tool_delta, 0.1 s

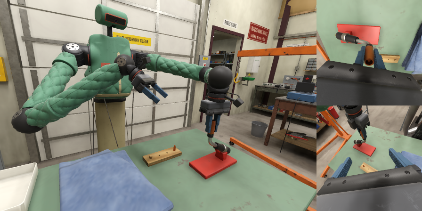R 16 120 574, 77 58 -26, -31 -1 -95, 110. L 231 236 536, 0 100 0, -93 0 -37, 24. Camera 1276, 1 26 96, 100 -5 0

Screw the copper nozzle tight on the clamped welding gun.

R500500500 L501500500500501500514
